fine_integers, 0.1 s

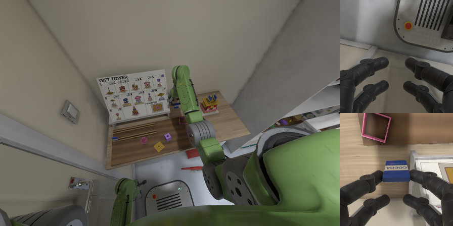R 616 -189 1033, 16 1 -99, 0 100 1, 30, tips 18 -23 147, 18 24 147, -18 16 145, -18 -17 145. L 196 191 690, 0 0 -100, -98 -20 0, 21, tips 18 18 146, 18 -18 147, -18 -18 147, -18 18 147. Base. Head -14 53. Camera 104 -18 1622, 58 -14 -80, -24 -97 0
61650,-18898,103262,40,29805,173,3026,1840,-2258,14702,1842,2368,14708,-1842,1632,14519,-1842,-1723,14486,19554,19087,69035,-24289,19887,12,2051,1842,1841,14641,1842,-1810,14682,-1842,-1811,14682,-1842,1804,14658,0,0,0,-2425,9296

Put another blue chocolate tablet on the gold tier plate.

63230,-24018,104401,31,29817,66,1548,1840,-2005,14602,1842,1964,14608,-1842,1923,14623,-1842,-2026,14594,19547,19112,69030,-24285,19884,12,2075,1842,1831,14639,1842,-1774,14685,-1842,-1774,14685,-1842,1767,14685,15,3,0,-2420,9296
